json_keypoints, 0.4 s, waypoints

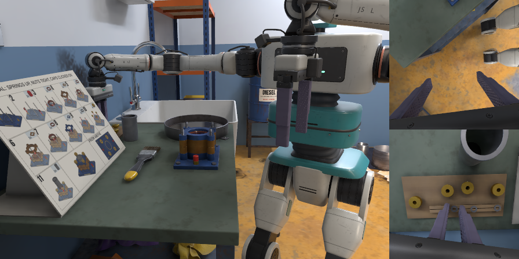R 381 -688 29, 0 0 -100, 94 35 0, 23. L 443 66 144, 0 0 -100, -100 1 0, 106. Base. Camera 1064 267 331, -77 -58 -27, -59 80 -2
{"right": {"points": [380.9, -688.1, 148.9, 361.0, -695.8, 28.9, 401.3, -680.9, 28.9]}, "left": {"points": [442.6, 66.1, 263.6, 379.7, 66.2, 143.6, 505.5, 65.5, 143.6]}, "base": [0.0, 0.0, 0.000]}

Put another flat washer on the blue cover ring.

{"right": {"points": [381.5, -687.8, 147.7, 372.0, -691.8, 27.7, 390.7, -684.6, 27.7]}, "left": {"points": [442.3, 65.5, 263.7, 379.4, 66.8, 143.7, 505.2, 64.2, 143.7]}, "base": [-0.1, 0.0, 0.000]}
